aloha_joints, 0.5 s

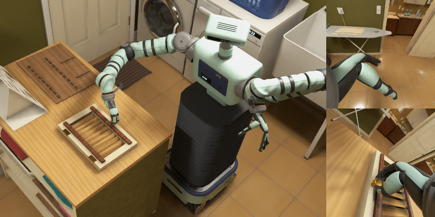R joints 55 56 -34 90 -114 83 120, 554 -212 57, 0 0 -100, 36 93 0, 15, tips 9 25 104, 20 53 105, 4 53 105. L joints 49 143 -12 136 -110 98 -45, 370 397 355, 72 2 -69, 26 -93 25, 81, tips 13 10 103, 18 -89 104, 3 -89 105. Torso joints 199. Base. Camera 1316 740 1505, -51 -44 -74, -72 68 10
[0.864, 2.487, -0.211, 2.368, -1.925, 1.716, -0.782, 1.00, 0.013, 0.010, 0.103, 0.018, -0.089, 0.104, 0.003, -0.089, 0.105, 0.956, 0.985, -0.597, 1.572, -1.982, 1.443, 2.090, 0.19, 0.009, 0.025, 0.104, 0.020, 0.053, 0.105, 0.004, 0.053, 0.105, 0.199, 0.000, 0.000, 0.000]

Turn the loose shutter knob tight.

[0.869, 2.489, -0.214, 2.370, -1.924, 1.717, -0.783, 1.00, 0.013, 0.010, 0.103, 0.018, -0.089, 0.104, 0.003, -0.089, 0.105, 0.975, 0.984, -0.612, 1.542, -1.940, 1.470, 1.991, 0.00, 0.020, 0.050, 0.093, 0.017, 0.038, 0.100, 0.004, 0.041, 0.099, 0.199, 0.000, 0.000, 0.000]
